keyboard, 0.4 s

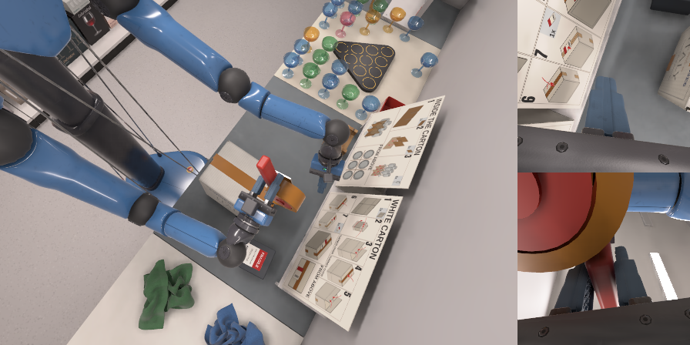R 82 598 196, 46 -27 85, -79 31 53, 26. L 273 786 215, 7 88 -47, -89 26 36, 0. Base. Camera 1105, 7 94 32, 100 -7 0

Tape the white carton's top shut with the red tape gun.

R> d85 f9 s35 e2 j11 x26
